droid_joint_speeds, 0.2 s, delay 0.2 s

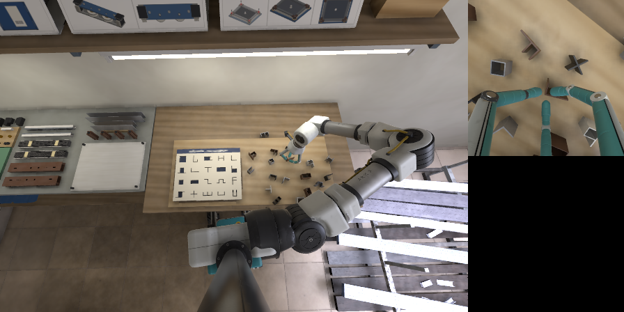R joints -56 116 18 108 -88 48 -53, 384 -373 901, -1 0 -100, -5 -100 0, 17, tips 0 -15 199, 13 7 199, -13 7 200. Torso joints 472. Base. Camera 32 -19 1971, 36 -5 -93, -14 -99 -1

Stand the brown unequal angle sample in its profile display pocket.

[-0.04, 0.02, 0.00, -0.03, 0.00, -0.04, -0.01, 0.90, 0.000, 0.000, 0.000, 0.000, 0.000, 0.000, 0.000, 0.000, 0.000, 0.000, 0.000, 0.000, 0.00]
